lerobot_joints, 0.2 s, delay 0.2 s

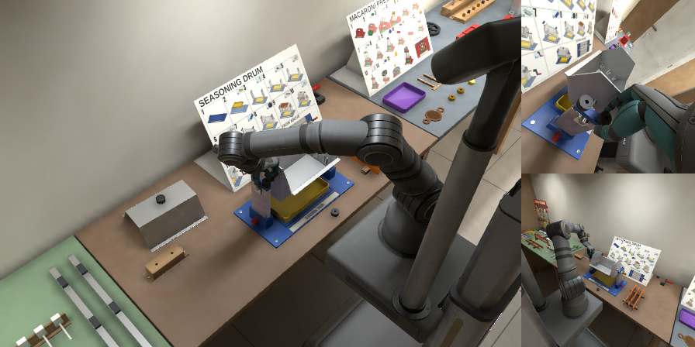R joints -73 29 -38 89 -10 92 131, 379 199 186, 0 1 -100, -8 -100 -1, 16, tips 12 20 104, 12 59 105, 6 37 55. Torso joints 519. Base. Camera -241 804 1116, 50 -48 -72, -69 -72 -1
{"j1.pos": -73.0, "j2.pos": 28.6, "j3.pos": -38.2, "j4.pos": 89.0, "j5.pos": -10.1, "j6.pos": 92.2, "j7.pos": 130.8, "grip.pos": 20, "thumb_x.pos": 11.7, "thumb_y.pos": 19.5, "thumb_z.pos": 104.2, "index_x.pos": 12.3, "index_y.pos": 59.1, "index_z.pos": 105.4, "middle_x.pos": 5.5, "middle_y.pos": 36.8, "middle_z.pos": 55.4, "t1.pos": 519.3, "forward.pos": 0.0, "left.pos": 0.0, "turn_left.pos": 0.0}

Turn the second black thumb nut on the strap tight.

{"j1.pos": -81.3, "j2.pos": 1.5, "j3.pos": -34.6, "j4.pos": 118.7, "j5.pos": -42.0, "j6.pos": 58.2, "j7.pos": 98.7, "grip.pos": 21, "thumb_x.pos": 12.7, "thumb_y.pos": 18.8, "thumb_z.pos": 104.2, "index_x.pos": 13.3, "index_y.pos": 60.1, "index_z.pos": 105.4, "middle_x.pos": 5.5, "middle_y.pos": 36.1, "middle_z.pos": 61.0, "t1.pos": 519.3, "forward.pos": 0.0, "left.pos": 0.0, "turn_left.pos": 0.0}
